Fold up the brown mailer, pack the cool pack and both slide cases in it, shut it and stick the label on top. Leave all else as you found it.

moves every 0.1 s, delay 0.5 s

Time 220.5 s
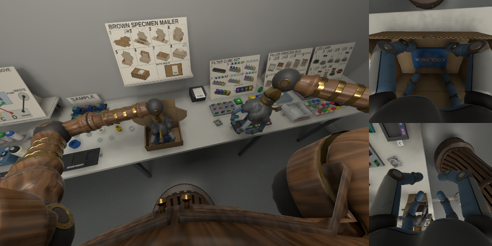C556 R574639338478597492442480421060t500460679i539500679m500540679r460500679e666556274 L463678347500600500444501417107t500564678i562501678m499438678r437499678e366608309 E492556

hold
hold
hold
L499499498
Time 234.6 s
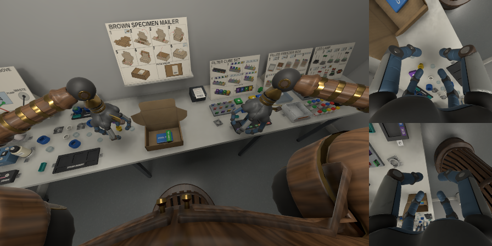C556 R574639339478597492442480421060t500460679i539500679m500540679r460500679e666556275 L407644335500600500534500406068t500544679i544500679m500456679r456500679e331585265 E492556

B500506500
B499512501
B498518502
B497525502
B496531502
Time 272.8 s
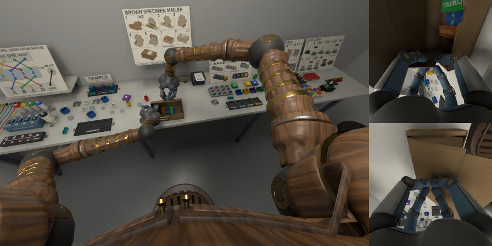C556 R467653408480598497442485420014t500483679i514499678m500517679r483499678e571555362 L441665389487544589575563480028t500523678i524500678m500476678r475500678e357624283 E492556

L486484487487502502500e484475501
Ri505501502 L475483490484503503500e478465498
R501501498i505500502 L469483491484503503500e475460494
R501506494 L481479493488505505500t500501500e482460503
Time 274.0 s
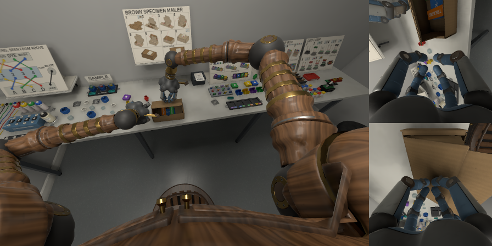C556 R468656405480598497442486420014t500483679i517500679m500517679r483499678e572556362 L432647373490568573562562451028t500524679i524500679m500476679r476500679e343597284 E492556

hold
R501497499e496498501 L504498500500500501500r499500500e502496506
R500485503i506501502e496493500 L514491502500503504500e510490519
R499473509e495490500 L526484504499506506500e518483532
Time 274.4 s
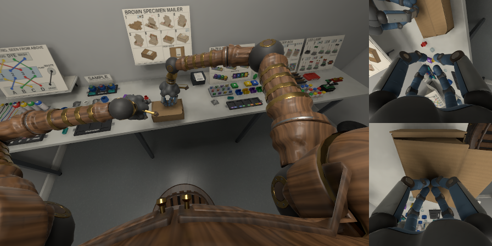C556 R468662402480598497442485420014t500483679i516500679m500517679r483499678e572559362 L434637370490573568547563439029t500524679i524500679m500476679r476500679e343584290 E492556

R499476515i503500501e492495501 L531482506499507507500e523480537
R499487522i500499500e487504502 L532483507499508508500t500501500i501500500m500499500e525479536
R497502531i497499498e479515503 L530485508499508508500e525483532
R494513537500500499500i496500498e469522504 L528488509499508507500e524485528
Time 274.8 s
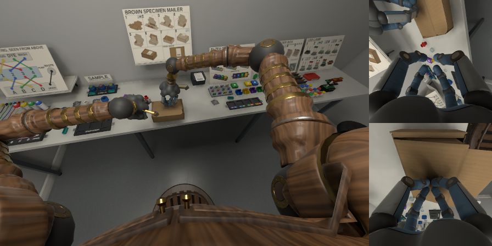C556 R469661402480598497442485420014t500483679i517500680m500517679r483499678e573558362 L435637371490573567547563438029t500524679i524500679m500476679r476500679e343584291 E492556

R490520535502500494500e454522503 L526491510500507506500e524487525
R486523530504500490500i498500499e440519500 L524493510500505504500m500499500r499500500e521491521
R483526523504500487500 L522494510500504504500e519492519
R482527520504501487500i499500500 L520495511500504504500e520494517
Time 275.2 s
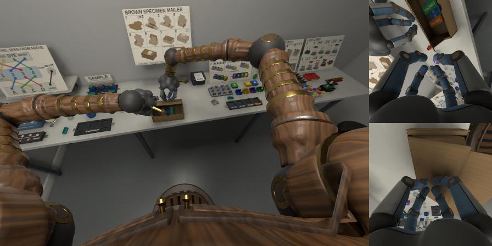C556 R467653409480598497442485420014t500483679i522500681m500517679r483499678e570555362 L446630374490573568534566433029t500524679i524500679m500476679r475500679e352575305 E492556

R484530517504500491500 L519496513501504503500e518496514
R487531517504500497500 L517497514501504503500
R493526513 L514499511500503503500
R498512506
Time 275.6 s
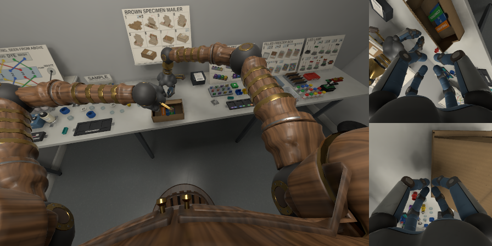C556 R463661424487599498441490420014t500483679i518500679m500517679r483499678e552563362 L457626378490573568521568430030t500525679i525500679m500475679r475500679e362569316 E492556

hold
hold
hold
hold
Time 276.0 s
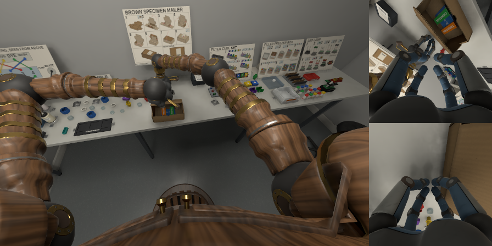C556 R457674433499600501441500420014t500483679i517500679m500517679r483499678e527575358 L466625384490572568513569429031t500525679i525500679m500474679r475500679e371567323 E492556

hold
R503499497
R503498496
hold
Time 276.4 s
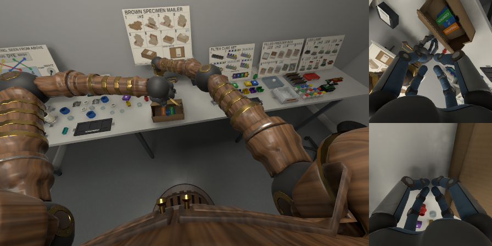C556 R456677435499600502440501420014t500483679i517500679m500517679r483499678e523578356 L467625385489572568511569429031t500525679i525500679m500474679r475500679e372566324 E492556

hold
hold
R502499496 L505507486505501501500t500503500i503500500m500498500r498500500
R504499494 L508516475509501501500m500497500r497500500e504513503
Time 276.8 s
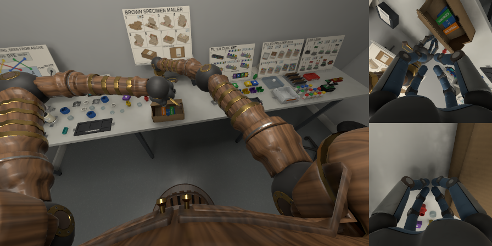C556 R456678434499600502440502420014t500483679i517500679m500517679r483499678e524578357 L467625386490572568511569429031t500525679i525500679m500474679r475500679e372566324 E492556

R505499494500501500500 L508519475510501501500t500503500e507515504
R505498495 L507517483510501502500i502500500e507514505
R505499495 L504516492508501502500e505513503
R504499495 L502514501506501501500i500501500e502509501
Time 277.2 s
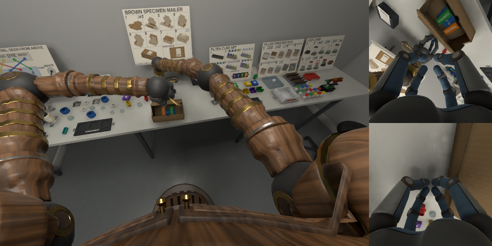C556 R456677434499600503440502420014t500483679i517500679m500517679r483499678e524578357 L467625386490572569511569429031t500525679i525500679m500474679r475500679e372566324 E492556

R503500494 L500512508t500499500e500507499
R504500494499501500500 L499511513502500500500e499504499
R504499494 L498511514502500500500
R504499494 L499511512504500501500t500498500i498500500m500502500r503500500
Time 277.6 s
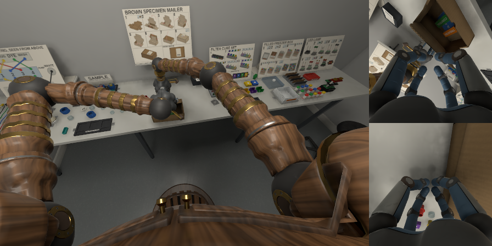C556 R457677433499600502440502420014t500483679i517500679m500517679r483499678e528577358 L469631377490561578509579439037t500528679i528500679m500472679r472500679e375572326 E492556

L500508506509500501500t500498499i496500499m500504499r504500498
L501504501514500502500t500490495i486500493m500514493r515500493
L501502498516500502500t500496500i496500500m500503500r504500500e512509506
L502501498517500502500t500495498i494500497m500506497r506501497
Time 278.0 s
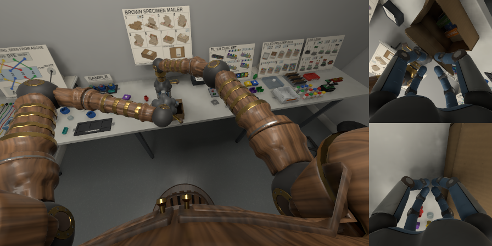C556 R459678431500600502439501421014t500483679i517500679m500517679r483499678e531576359 L469637381490556582507583444037t500528679i528500679m500471679r472500679e376575326 E492556

R501499498 L501500500518500502500t500485492i482501490m500517491r518502490
L501501501518500502500t500476485i469502478m500531479r531502478
L501501502518500502500t500478487i476503484m500522485r524503484e511520502
Ri502501500 L500502503518500503500i482502488m500517489r519503488e507528497
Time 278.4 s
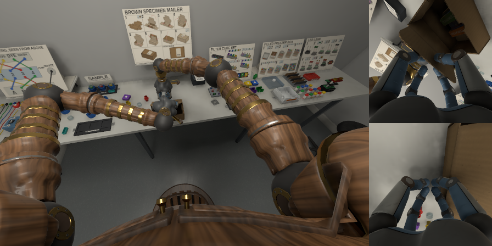C556 R460678430500600502439501421014t500483679i516500679m500517679r483499678e533575359 L469641384489546588506589455029t500525678i523500677m500477677r477499677e378579327 E492556

L500502504518500503500t500481489i484501490m500514491r516501490e505531494
Ri502501501 L500501503516500502500i485501491m500513492e503530492
L500497503504500500500t500488493i492501496m500506496r508501495e491522487
L500492503491500499500t500498499i506501503m500493504r494501503e480512484
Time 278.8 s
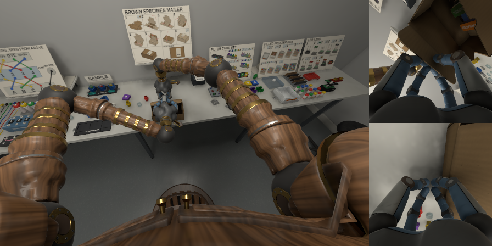C556 R459678430500600502439501421014t500483679i516499679m500517679r483499678e532575359 L469640385488522597503598478013t500523677i512498671m500489671r488497671e383584329 E492556

L500489503484500498500t500508502i518501507m500481508r482501507
L500489502482500498500t500507502i517501507m500483507r483502507
Ri502502501 L501489503482500498500t500512502i522502506m500483505r478502506
L501491503482500498500t500506501i513502504m500494502r487502504e489487497
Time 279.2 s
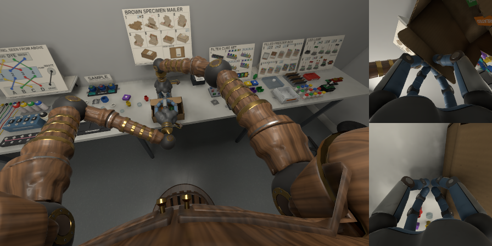C556 R459678430500600502439501421014t500483679i516499678m500517679r483499678e532575359 L469641386488498599500600502011t500521677i511499671m500491670r489499671e385596327 E492556

L501491502482500497500t500506500i511501502m500493501r488501502e491486498
L500489501483500497500t500501500i501500500m500497500r499500500e492487498
L502489495489501498500i497500499r503499499
L503489489494501500500t500499500m500501500
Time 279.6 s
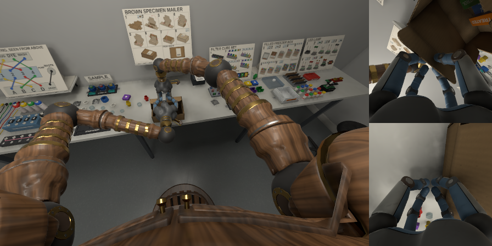C556 R460677430500600502439501421014t500483679i517499679m500517679r483499678e533575360 L468638388487519597502598481032t500527678i524499677m500476677r476499677e378597322 E492556

L503490487497500500500t500498500i497500499m500501500r504500499
Ri501501500 L502490487497500500500
L503490486497500500500
L502490487498499500500e500497502
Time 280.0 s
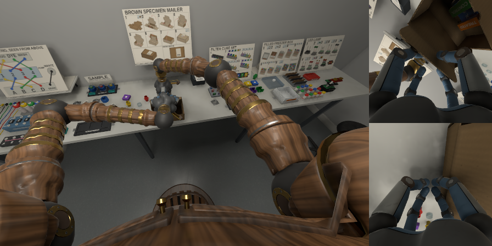C556 R459678430500600501439501421014t500483679i517500679m500517679r483499678e532575359 L468635389488544589506590456048t500535679i538500680m500467679r462501680e374592321 E492556

L502494492e501497502
L502498497499500500500e499499500
Le499499500
hold
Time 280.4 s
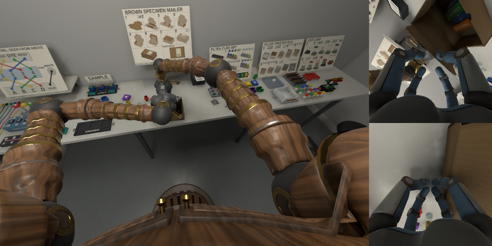C556 R459678430500600501439501421014t500483679i517500679m500517679r483499678e532575359 L469631384490551585506586449046t500533679i534500679m500467679r466500679e373590321 E492556

hold
Ri500500501
L501499499
L501498499
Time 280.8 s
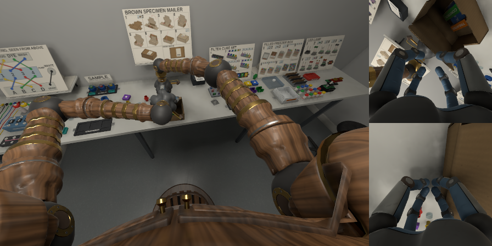C556 R459678430500600501439501421014t500483679i517501679m500517679r483499678e532575359 L469629381490553584507585447045t500533679i534500679m500467679r467500679e373589322 E492556

hold
Ri500500499
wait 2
L501501498501500500500t500494500i495500500m500505500r506500500
L501502497502500500500t500492500i492500500m500508500r508500500
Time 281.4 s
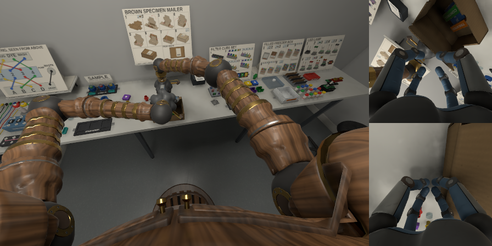C556 R459678430500600502439501421014t500483679i517500680m500517679r483499678e533575359 L469628381490553584507585447045t500533679i534500679m500467679r467500679e373589322 E492556

L501503496t500487500i488500500m500512500r513500500
L501503496502500500500t500488500i487500500m500513500r513500500
L501503497t500494499i492500499m500506499r507500499
L501503498501501501500t500496499i493500499m500506499r506500499
L501504502t500497499i496500498m500505498r505500498
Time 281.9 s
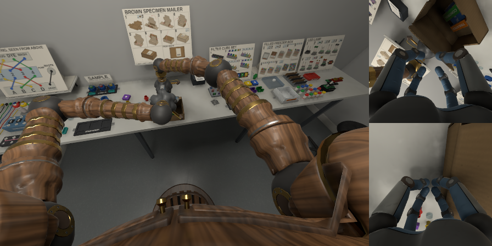C556 R459678430500600502439501421014t500483679i517500679m500517679r483499678e533575359 L469629381490553584507585448040t500529679i532500679m500470679r470500679e373589322 E492556

L501506505501500500500t500493497i491500495m500510495r510500495
L500508504t500499499i498500499m500501499r502500499
L501509501t500497498i494500497m500505497r506500497
L501511497t500501500i498500500m500501500r502500499e500502499
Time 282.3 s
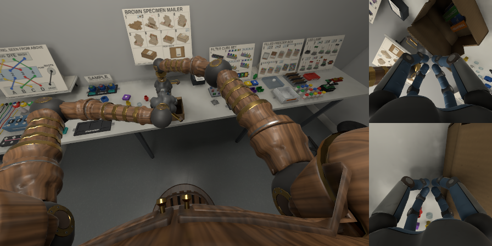C556 R459678430500600502439501421014t500483679i517500679m500517679r483499678e533575359 L469630380490551586507586450016t500517679i519500679m500481679r482500679e373590321 E492556

L502514494t500497498i494500497m500506497r506500497
L502519493501500500500t500496498i493500496m500508496r507500496
L502523493503500501500t500495498i492500496r508500496
L501525495504500501500i491501495m500509495r509501495e503513497
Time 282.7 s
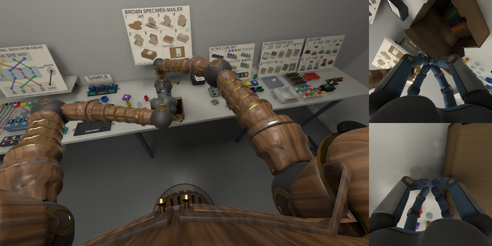C556 R459678430500600502439501421014t500483679i517500679m500517679r483499678e533575359 L469633381490550586506587451007t500513677i514500676m500487677r487500677e373592321 E492556

L501526498505500501500t500495497e503512498
L500526503507500501500t500496498i493501496r508501496e504512498
Ri501501501 L500525507509500501500t500499500i498501499m500503499r502501499e506513499
L500523511510500501500i497500499r503501499e506511500
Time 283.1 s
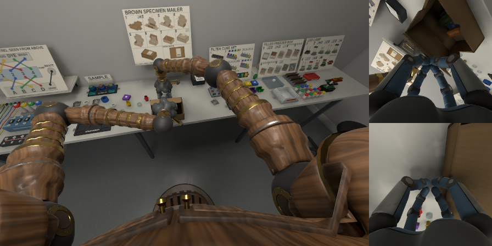C556 R459678430500600502439501421014t500483679i516500678m500517679r483499678e532575360 L469640379490549587506587452004t500512676i512499676m500488676r489499676e374595321 E492556

L499518512508500501500t500497499i496500498m500505498r504501498
L500501501499500500500t500497498i496500498
Rm501501500 L502483488491500499500t500498499i497500499m499504498r503500499
Ri502501501 L503471483487500498500t500500499i499500500m499501499r501500500e490484500
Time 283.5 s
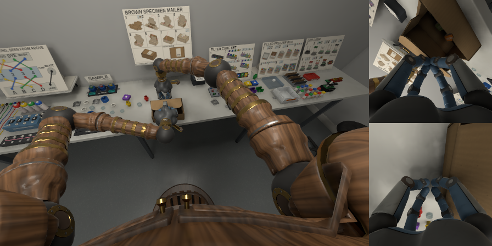C556 R459678430500600501439501421014t500483679i516499678m500517679r483499678e532575360 L469651379489540591505592460004t500512676i511500676m500488676r490499676e376601320 E492556

L502469485485500498500t500504501i504500501m499497501r496500501e491482501
L502474489486500499500t500511502i512500502m500489502r487500502
Ri501501500 L502481492488500499500t500505502i506500502m500494502r493500502
L502486495490500499500t500507501i509500501m500491501r491500501
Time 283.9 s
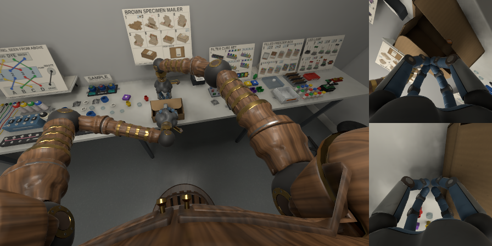C556 R459678430500600501439501421014t500483679i516499679m499517679r483499678e532575359 L469654381489536593505593464004t500512677i512500676m501488677r489500676e377604319 E492556

Ri501501500m501500501 L502489496491500499500t500503500i503500500m500496500r496500500
Rm500500501 L501490496491500499500t500508500i508500500m500492500r492500500
L501491496491500499500t500502500i503500501m500497501r497500501e498493501
Rm500499499 L501493497492500499500t500506500i507500501m500493501r493500501
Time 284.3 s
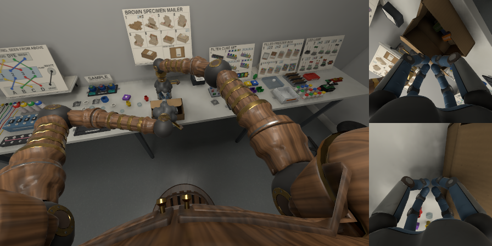C556 R459678430500600501439501421014t500483679i517500679m500517679r483499678e532575359 L470644375490554583507584446018t500520678i518500678m500482678r482500678e374598319 E492556

L502494498492500499500t500502500i503500500m500497500r497500500
L501495499492500499500t500508500i508500500m500492500r492500500
L501496499491500500500t500502500i502500500m500498500r498500500
L501497499491500500500t500506500i506500500m500494500r494500500
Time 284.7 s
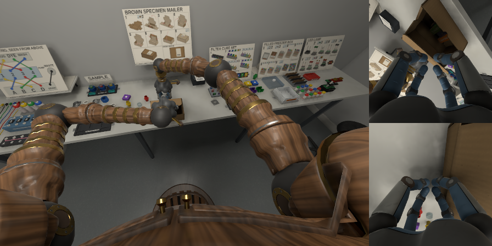C556 R459678430500600501439501421014t500483679i517500679m500517680r483499678e532575359 L470640373491566575508575435031t500526679i525500678m500475679r475500678e373596319 E492556

L502497499492500499500t500510500i510500500m500490500r490500500
Lt500515500i515500500m500485500r485500500
L501499499499500500500t500517500i518500500m500482500r482500500
Lt500517500i519500500m500482500r482500500
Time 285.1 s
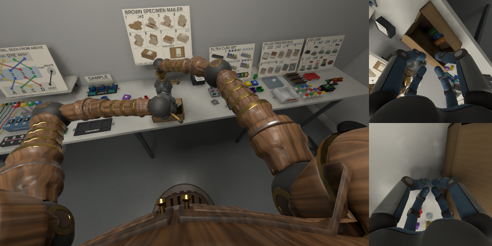C556 R459678430500600501439501421013t500483679i517500679m500516678r483499678e532575359 L470638373492575566509566426043t500532679i531500679m500469679r469500679e373594320 E492556

L501499499500500500500t500517500i519500500m500481500r481500500
Lt500512500
hold
Ri501500500
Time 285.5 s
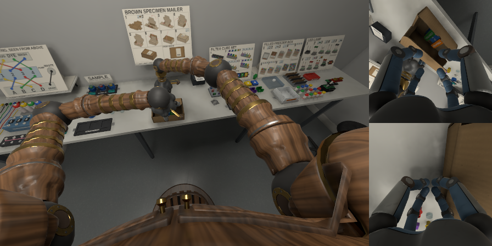C556 R459678430500600501439501421013t500483679i517500679m500516678r483499678e533575359 L470637372493581559510559420068t500544679i543500679m500457679r457500679e373594320 E492556

L501499501499500500500
L499498513494500499500e501493502
Ri501500501 L498499524489500499500
L498507524490501499500
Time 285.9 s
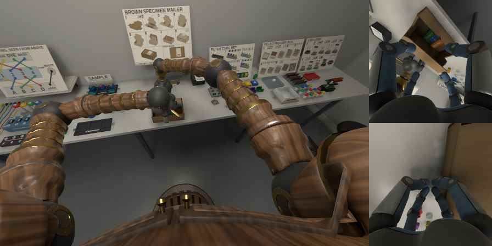C556 R460678430500600502439501421013t500483679i517500679m500516678r483499678e533575359 L470637372493581558510559420107t500564679i563500679m500437679r437500679e373594320 E492556

L499518517493501499500t500501500i501500500m500499500r499500500
L500521508498500500500
Ri499500500 L501519502502500500500e499510496
L501519499505500500500i501500500r499500500e498510495
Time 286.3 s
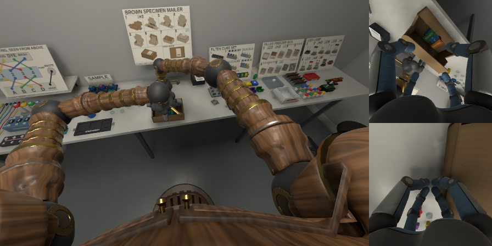C556 R459678430500600502439501421013t500483679i517500679m500516678r483499678e533575360 L470637376494584553510554416109t500565679i564500679m500436679r436500679e373593321 E492556

L501520500506500500500t500499500i499500500m500501500r501500500e498512494
L500520504508500501500t500496499i495500499m500506499r505500499e499513494
L500518507510500501500t500491498i487500498m500513498r513499498e498511494
Ri501500499m500501501 L500516507512501501500t500482496i474500494m500526494r527499494
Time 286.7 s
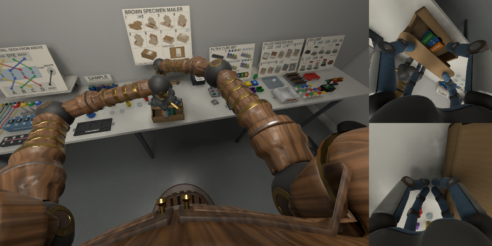C556 R460678429500600502439501421013t500483679i518500679m500516678r483499678e533575359 L469645382494589546510547412110t500565679i565500679m500435679r435500679e374595320 E492556

Rm500502501 L500514504512501501500t500479495i470500492m500529492r531499492
Ri501501500 L502515500509501500500t500480496i474500493m500525493r528499493
L502516497505500500500t500510504i518499506m500484505r483497506
Ri502502501 L502518495505500500500i531498509m500475506r470497509
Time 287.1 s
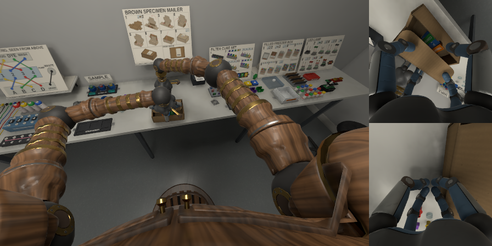C556 R460678430500600502439501421013t500483679i516500679m500516678r483499678e533575360 L469653384493583555510555417105t500563678i563500678m500438678r437501678e374599319 E492556

Rm501503501 L501520495507500501500t500509504i529497509m501478506r471496510e500512494
Ri503502501 L500521495509500501500t500504501i522498504m500492501r476496505e500511494
Ri504503502 L501518494509501501500i513498501m500501499r484496502
L501511495506501501500i500500499m500504499r489497501
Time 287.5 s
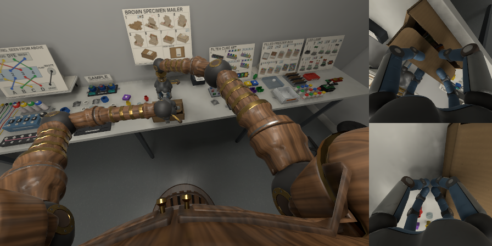C556 R460678430500600501439501421013t500483679i516499678m500516678r483499678e532575359 L469659386492575566509567426056t500539674i532502671m499463673r468503670e373604316 E492556

Li491501498m500506499r495497500
Rm501503501 Li488501498m501507499r500497500
Lm501507499r502497500
L501500499499500500500m501508499r504497499
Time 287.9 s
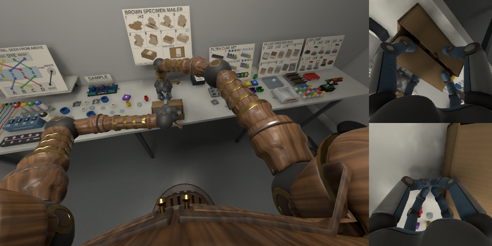C556 R459678430500600501439501421013t500483679i515499678m499516678r483499678e532575359 L469668383491567574508574433096t500555679i566499681m500439680r437501681e373609314 E492556

L501498495494500499500m501509499r506497499
Ri502501501 L502497491488501499500r508496499
Rm501502501 L502496491484501499500m500509499r508497499
L502497493483501498500r508497498e499490505
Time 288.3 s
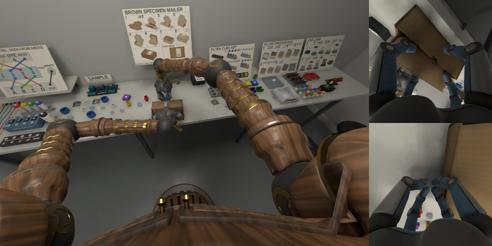C556 R460678430500600501439501421014t500483679i517501679m500517679r483499678e532575359 L469669383491564576508577436098t500556679i559500679m499439679r432501681e374612312 E492556

Ri500499500m501501501 L502498494483501498500m500508498e501490506
Ri498499499m500499500 L502500494484500499500r502502500e503494506
Ri498499499m499498499 L502504494487500499500e503498504
L501508494490500499500r499502501
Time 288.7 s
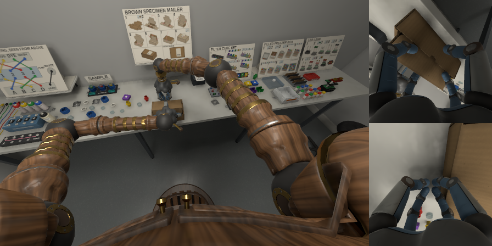C556 R460678430500600501439501421015t500483679i518501679m500518679r483499678e532575359 L469669380492573568509568428095t500556679i557500679m500442679r438500680e373611312 E492556

L501512495493500499500m500503500
L501514496496500499500m500502500
L501515497498500500500
L501514498m500502500
